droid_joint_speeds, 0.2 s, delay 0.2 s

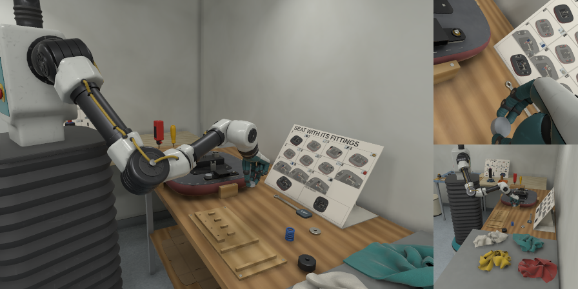R joints 10 39 97 42 -68 -3, 492 -419 99, 0 1 -100, 99 13 0, 21, tips 15 30 124, 24 65 125, 6 65 124, -10 42 56, -22 42 51. Torso joints 399. Base. Camera -254 -933 473, 71 65 -26, 68 -74 2

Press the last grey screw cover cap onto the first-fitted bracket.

[-0.01, 0.00, 0.02, -0.01, -0.01, 0.01, 0.94, 0.000, 0.000, 0.000, 0.000, 0.000, 0.000, 0.000, 0.000, 0.000, 0.000, 0.000, 0.000, 0.000, 0.000, 0.000, 0.000, 0.038, -0.012, 0.48]
